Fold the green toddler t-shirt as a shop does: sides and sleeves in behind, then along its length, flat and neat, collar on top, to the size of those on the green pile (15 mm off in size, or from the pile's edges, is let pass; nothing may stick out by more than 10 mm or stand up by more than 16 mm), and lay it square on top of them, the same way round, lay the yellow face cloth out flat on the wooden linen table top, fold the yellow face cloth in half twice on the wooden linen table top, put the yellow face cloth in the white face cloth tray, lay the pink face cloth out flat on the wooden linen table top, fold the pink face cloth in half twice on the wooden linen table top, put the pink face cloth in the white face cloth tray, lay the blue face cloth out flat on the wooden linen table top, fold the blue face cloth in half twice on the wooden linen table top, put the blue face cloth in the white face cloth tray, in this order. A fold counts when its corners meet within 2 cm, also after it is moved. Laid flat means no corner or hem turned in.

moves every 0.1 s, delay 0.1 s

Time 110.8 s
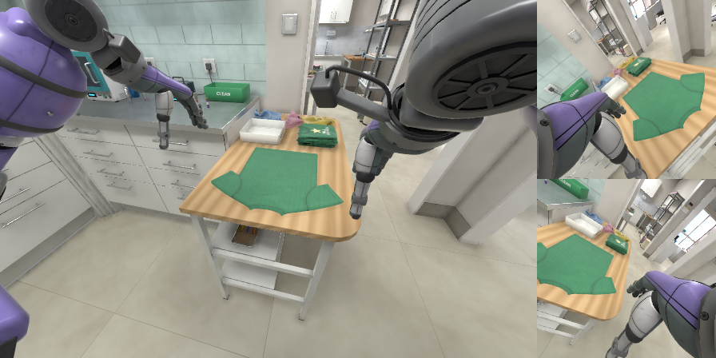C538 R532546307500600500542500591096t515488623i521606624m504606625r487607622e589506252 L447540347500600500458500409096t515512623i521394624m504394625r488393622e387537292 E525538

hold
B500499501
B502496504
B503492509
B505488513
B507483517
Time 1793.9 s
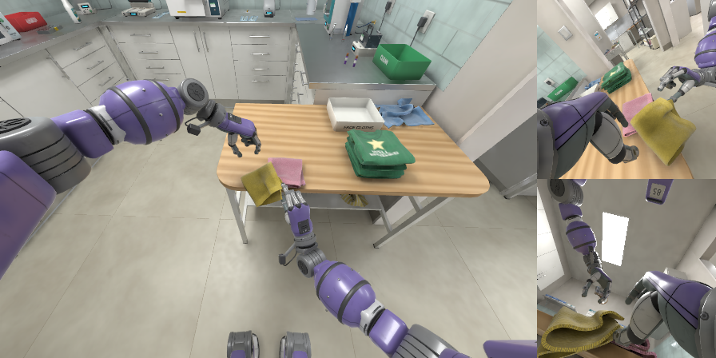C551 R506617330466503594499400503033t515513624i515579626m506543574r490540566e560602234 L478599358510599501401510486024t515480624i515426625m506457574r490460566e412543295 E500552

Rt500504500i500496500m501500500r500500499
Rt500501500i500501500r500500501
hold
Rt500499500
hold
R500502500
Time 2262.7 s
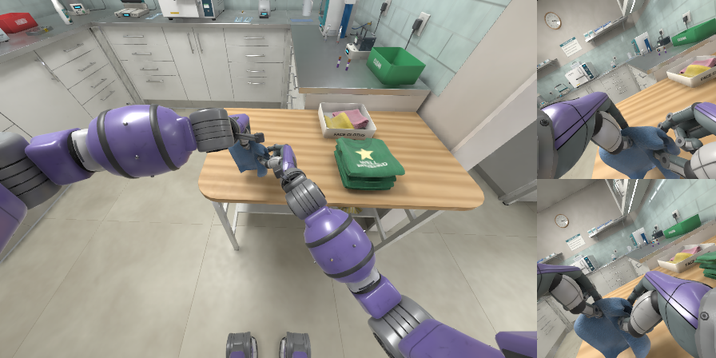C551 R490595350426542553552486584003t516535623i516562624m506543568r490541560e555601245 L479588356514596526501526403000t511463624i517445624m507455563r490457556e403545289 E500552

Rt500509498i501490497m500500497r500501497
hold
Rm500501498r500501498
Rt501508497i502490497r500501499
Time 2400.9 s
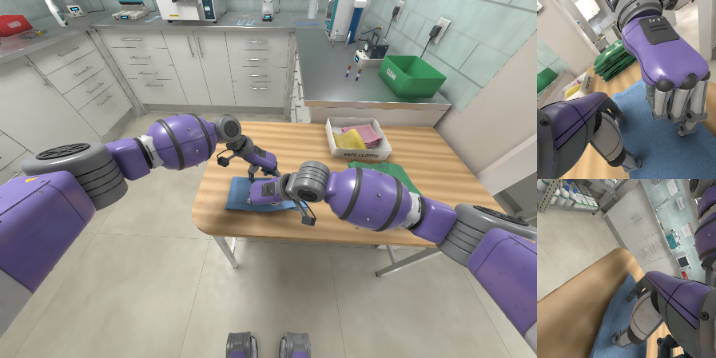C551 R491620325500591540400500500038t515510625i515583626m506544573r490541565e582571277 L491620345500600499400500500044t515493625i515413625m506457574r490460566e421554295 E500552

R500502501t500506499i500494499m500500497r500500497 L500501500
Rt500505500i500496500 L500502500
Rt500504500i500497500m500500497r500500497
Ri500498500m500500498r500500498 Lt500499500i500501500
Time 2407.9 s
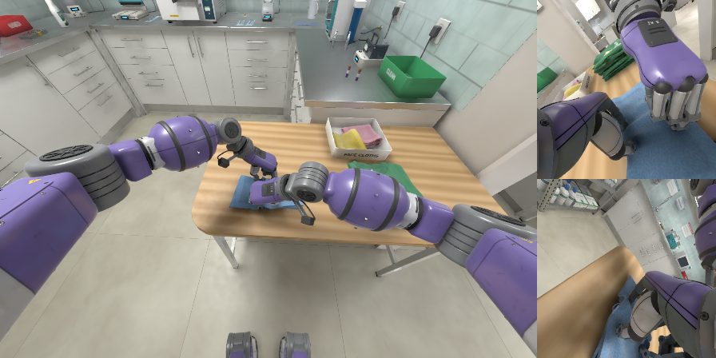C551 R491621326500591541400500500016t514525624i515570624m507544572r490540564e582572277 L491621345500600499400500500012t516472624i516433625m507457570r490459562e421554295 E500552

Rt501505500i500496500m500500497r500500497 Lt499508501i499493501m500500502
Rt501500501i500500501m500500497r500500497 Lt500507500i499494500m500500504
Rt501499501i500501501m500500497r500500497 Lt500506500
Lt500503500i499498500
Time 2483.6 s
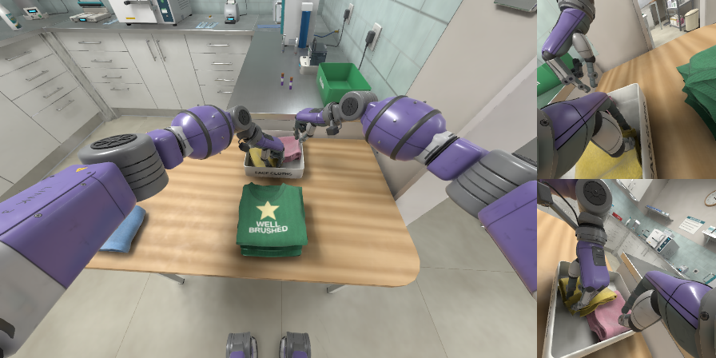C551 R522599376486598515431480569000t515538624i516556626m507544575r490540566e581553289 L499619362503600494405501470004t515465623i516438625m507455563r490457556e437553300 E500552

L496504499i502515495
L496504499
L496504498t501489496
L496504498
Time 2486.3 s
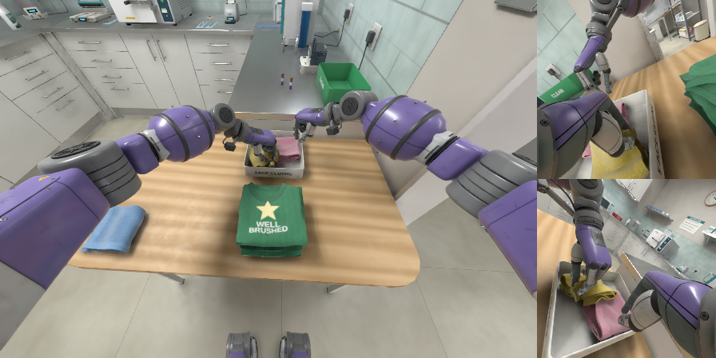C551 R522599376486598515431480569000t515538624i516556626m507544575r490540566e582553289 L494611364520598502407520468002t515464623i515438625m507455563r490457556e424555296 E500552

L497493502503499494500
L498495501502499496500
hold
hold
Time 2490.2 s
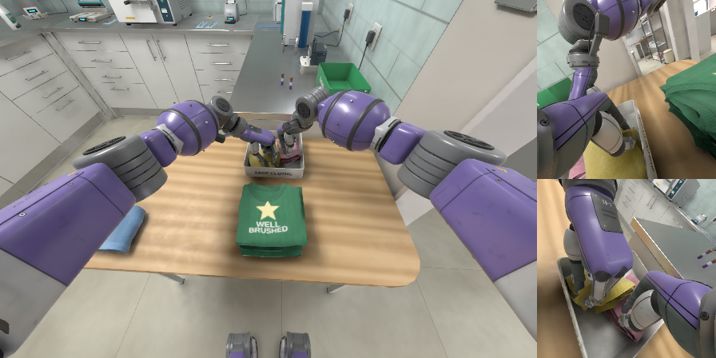C551 R510611370508598485452518586000t515538624i516556626m507544575r490540566e563551298 L494610358522597486403521490002t517464623i516439625m507455563r490457556e436554299 E500552

hold
R501501500
R501503500 L499501500
R501505500 L499502500
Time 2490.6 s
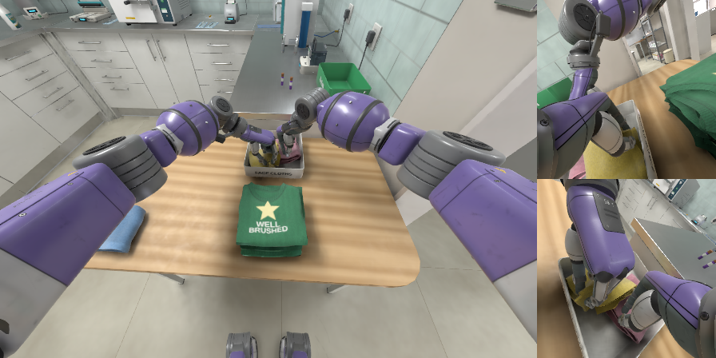C551 R511611370508598485451517586000t515538624i516556626m507544575r490540566e563551298 L494610359522597486403520490002t517464623i516439625m507455563r490457556e436554299 E500552

R500506500500499500500
R500506500 L500502500
R500506500
R500506500 L500502500
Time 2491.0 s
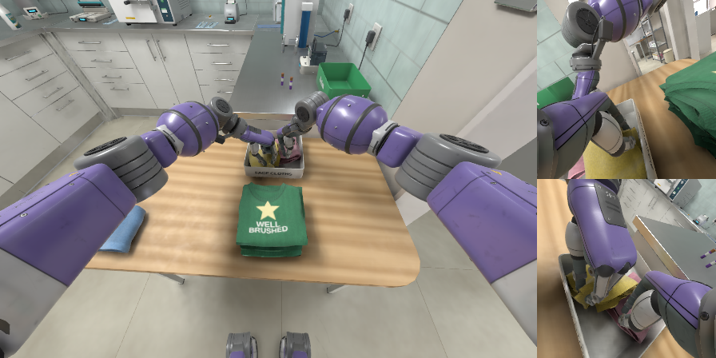C551 R511614370509598485451518585000t515538624i516556626m507544575r490540566e562552298 L494611359522597486403520490002t517464623i516439625m507455563r490457556e436554299 E500552

R500506500
R500506500 L500502500
R500506500
R500506500 L500502500
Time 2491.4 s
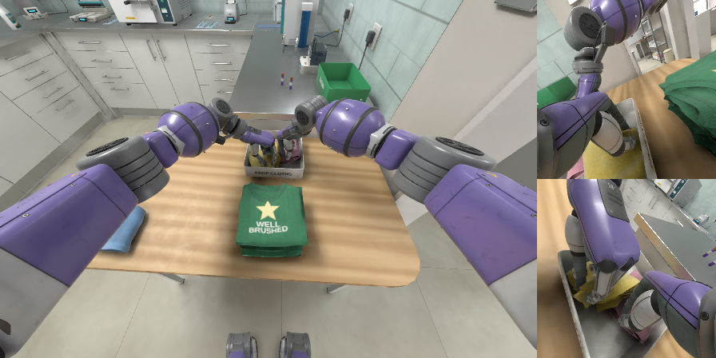C551 R511616370508598485451517585000t515538624i516556626m507544575r490540566e562553297 L494612359522597486403520490002t517464623i516439625m507455563r490457556e437554299 E500552

R500505500
R500503500
Ri500499499
hold
hold
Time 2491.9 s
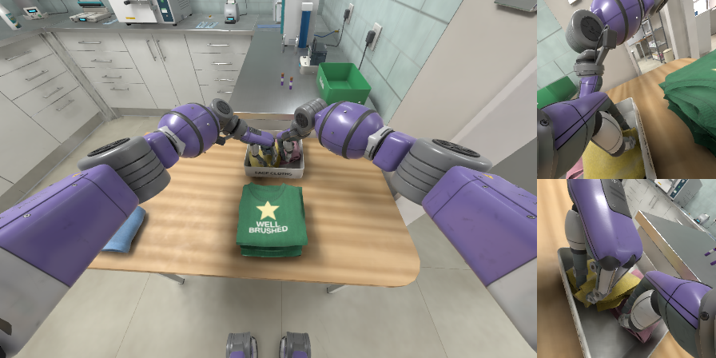C551 R511618370508598485451517585000t515538624i516555625m507544575r490540566e561554297 L494612359522597486403520490002t517464623i516439625m507455563r490457556e437554299 E500552

Ri500501500
Rt500502500i500499500
R500502500t501506498i501495498m500500498r500500498
R500503499t500509497i501492497m500500497r500500497
R500503499t500506498i501494498m500500497
R501502500t500505498m500500497r500500497
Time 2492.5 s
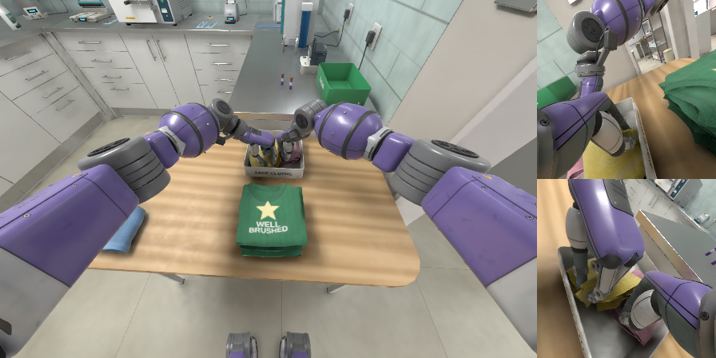C551 R511618370508598485451517585000t515542623i517552624m507544572r490540564e561554297 L494612359522597486403520490002t517464623i516439625m507455563r490457556e437554299 E500552

R501503500t501506498i501495498m500500497r500500497
Rt501505498i501495498m500500497
R500503499i501496499m500500497r500501497
R500503499m500500497
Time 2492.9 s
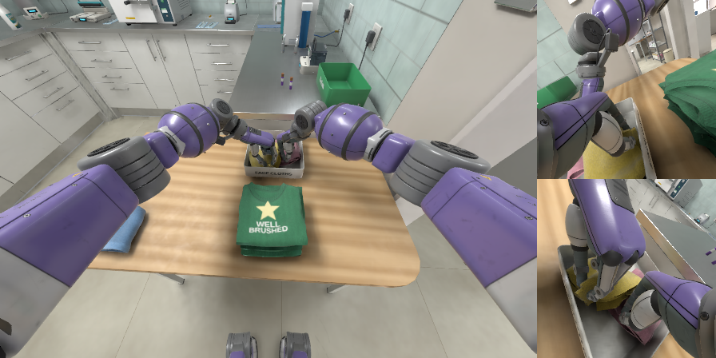C551 R511619370508599485451517585000t515541623i517552624m507544568r490540560e561554297 L494612359522597487403520490002t517464623i516439625m507455563r490457556e437554299 E500552

R501503499m500500497r500501497
R501503499t500505499m500500497
Rt500504499i500497499r500501498
Rm500501499
Rt500503499i500499499r500501500
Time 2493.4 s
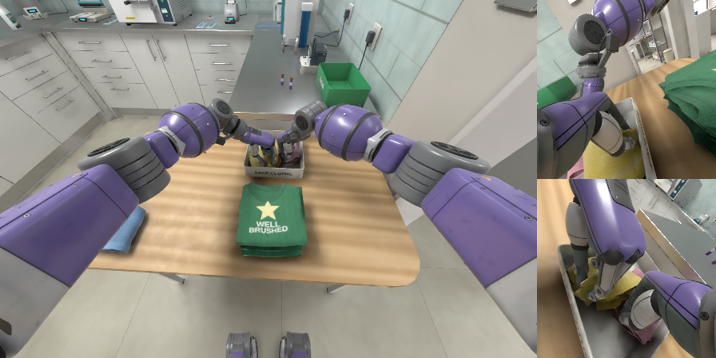C551 R511619370508599485451517585000t515541624i517552624m507544565r490542557e561555297 L494612359522597486403520490002t517464623i516439625m507455563r490457556e437554299 E500552

Rt500502500m500500501r500500502
Rt500501500i500501500m500499503r500499503
R501504499t500503499i500499500 L499498500
Ri500498500 L498497500
L498496501
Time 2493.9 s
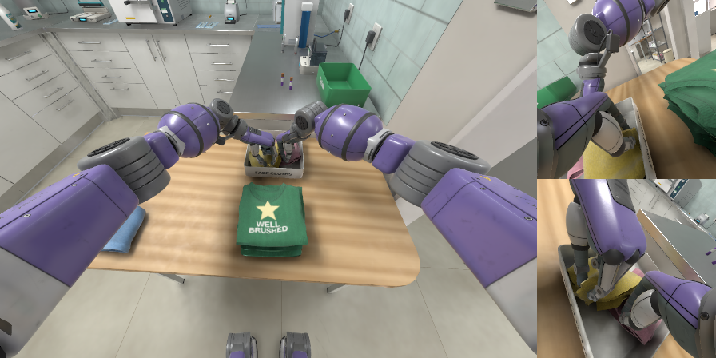C551 R511619370508599485451517585000t515541624i517553624m507544567r490541559e561555297 L494612359522597486403520490002t517464623i516439625m507455563r490457556e437554299 E500552

Rt500502499i500499500 L499496500
R501504499t500501500i500501500 L499496500
R501505499t500501500m500500501r500500501 L498496500
Rt500501500m500500502r500500502 L498496500500500499500
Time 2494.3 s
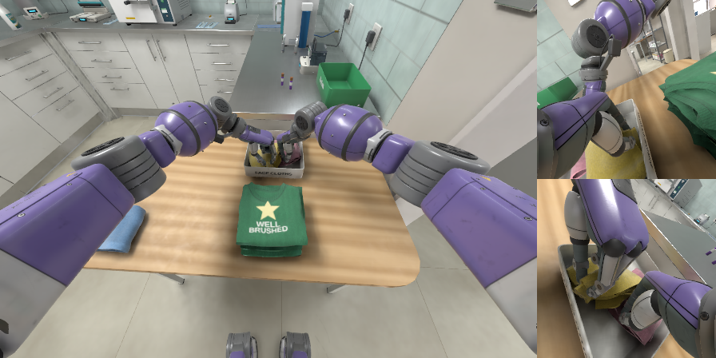C551 R511619370508599485451517585000t515540624i517552624m507544567r490541560e561555297 L493610359522597487403520490002t517464623i516439625m507455563r490457556e435554299 E500552

L498496500
L498496500
Rt501502499 L498496500
Ri500500501 L498496500
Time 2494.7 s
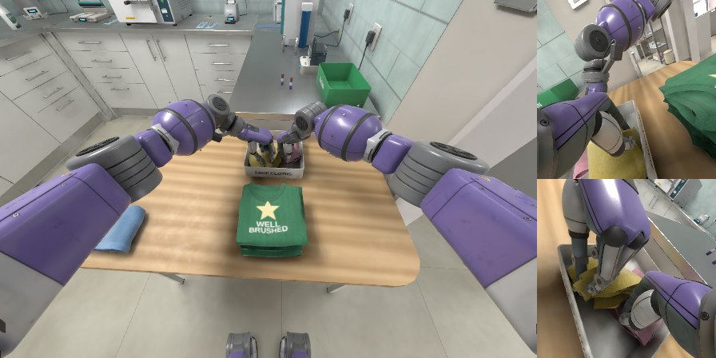C551 R511620370508599485451517585000t515540624i517552624m507544569r490541562e561555297 L492609358522597487403521490002t517464623i516439625m507455563r490457556e434554299 E500552

Rt500503499 L498496500
Rt500504499i500499500m500500499r500500499 L498496500
Rt500503499 L498496500
Ri500501500 L498496500e496495501
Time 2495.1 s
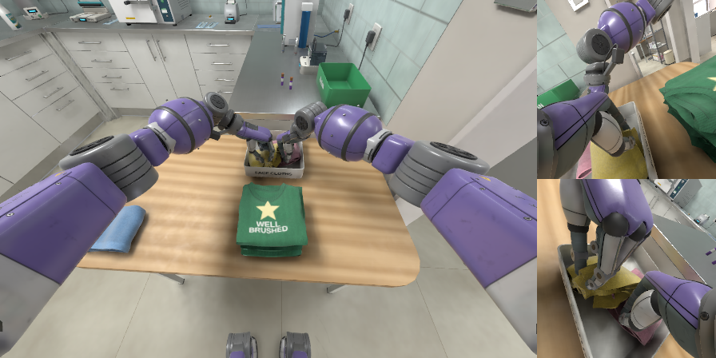C551 R511619370508599485451517585000t515540624i517551624m507544569r490541562e561555297 L492607358522597487403521490002t516464623i516439625m507455563r490457556e432553299 E500552

Rt500502500i500502501 L499497500
Rm500500501r500500501
Rm500500502
Rr500499502 L500500501
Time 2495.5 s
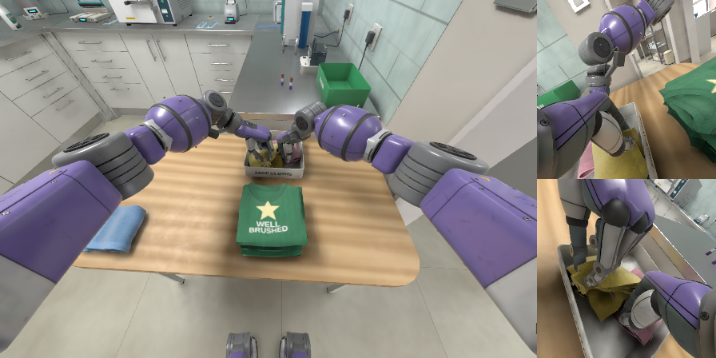C551 R511620371508599485451517585000t515539624i517551625m507544569r490541561e561555297 L491606358522597487403521490002t516464623i516439625m507455563r490457556e431552299 E500552

Rm500500502
hold
R500500500500500500500t501505499i500499500r500500501
R500500499t501510497i501494498m500500499r500501500
R501500499t502515494i502488495m500500497r500501498
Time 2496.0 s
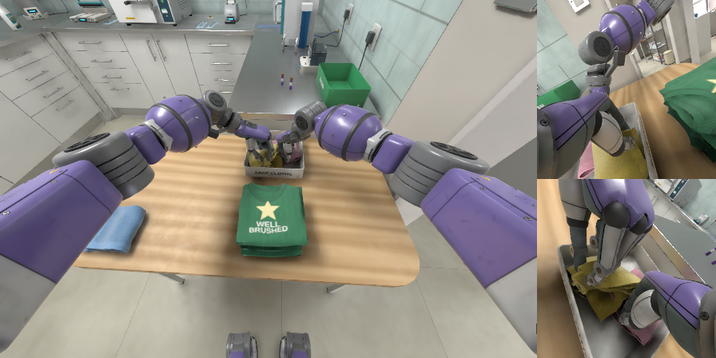C551 R511619371508599486451517585000t515540625i517551625m507544571r490540563e561555297 L491606358522597487403521490002t516464623i516439625m507455563r490457556e431552299 E500552

R501499499t502516494i502487495r500500497
R500497498498502500500m500500497r500500497
R499496496494505501500i502487494m500500497r500501497
R498497494490509503500m500500497r500501497
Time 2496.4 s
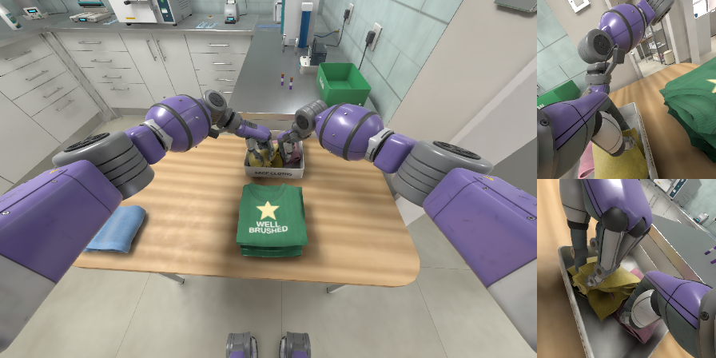C551 R511618370508598484452518586000t514542624i517551625m507544568r490541560e562554297 L491606358522597487403521490002t516464623i516439625m507455563r490457556e431552299 E500552

R498498494489510504500m500500497
R498498493489511504500r500501498
R498497493489510503500m500501498r500501498
R497499493490509503500
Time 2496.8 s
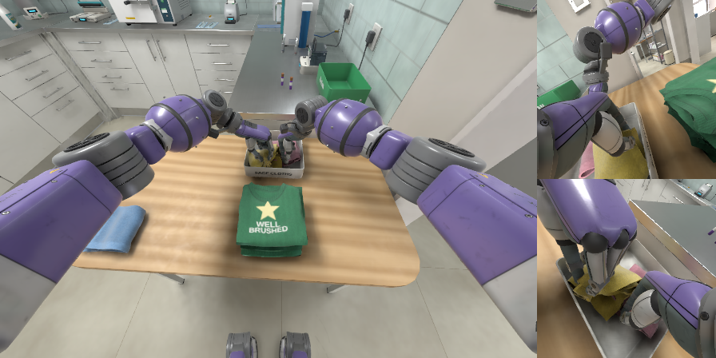C551 R510617366499595469463529588000t514542624i517551625m507544564r490543557e559554298 L491606358522597487403521490002t516464623i516439625m507455563r490457556e431552299 E500552

hold
R499502498
Rm500500499
R500500500
hold
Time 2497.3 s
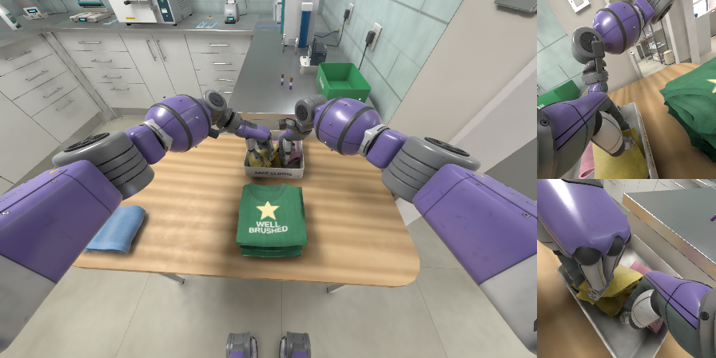C551 R509617365495593462468534588000t514542624i517551625m507545563r490543556e558554298 L491606358522597487403521490002t516464623i516439625m507455563r490457556e431552299 E500552

hold
R499500498
R497499496
R496499495
R496499496
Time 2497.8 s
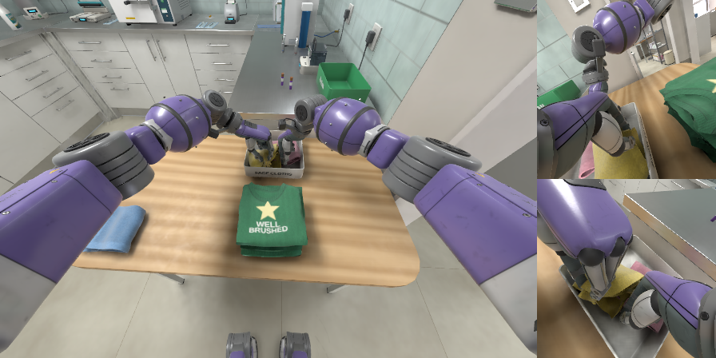C551 R508617364495593462468534588000t514542624i517551625m507545563r490543556e558554298 L491606358522597487403521490002t516464623i516439625m507455563r490457556e431552299 E500552

R496499496
R497499496
R497500496
R497503498
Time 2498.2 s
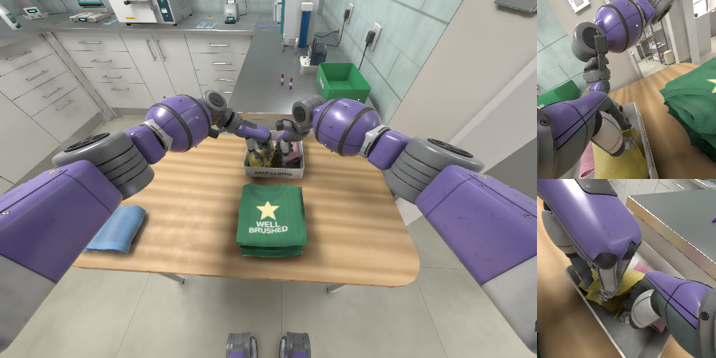C551 R507616362495593462468534588000t514542624i517551625m507545563r490543556e559554298 L491606358522597487403521490002t516464623i516439625m507455563r490457556e431552299 E500552

R497505499
R497506499
R499506500
R500505500
